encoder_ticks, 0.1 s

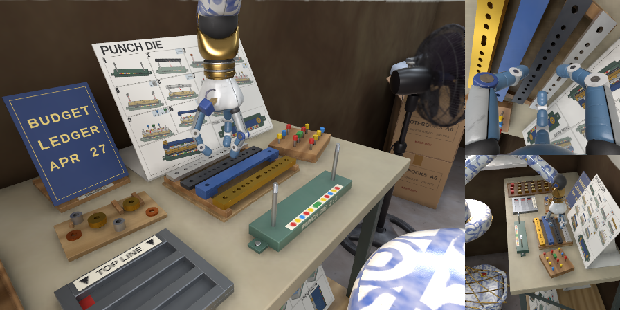R joints -18 51 -40 86 37 57 -35, 587 -75 862, 0 -1 -100, 100 5 -1, 47, tips 0 -31 146, 28 16 147, -28 16 147. Torso joints 517. Base. Camera 158 301 1126, 65 -61 -44, -69 -72 -2
1846,2632,1590,3022,2464,2696,1645,47,0,-31,146,28,16,147,-28,16,147,517,0,0,2048

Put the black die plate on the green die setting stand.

1848,2636,1593,3024,2467,2688,1643,47,0,-31,146,28,16,146,-28,15,146,517,0,0,2048
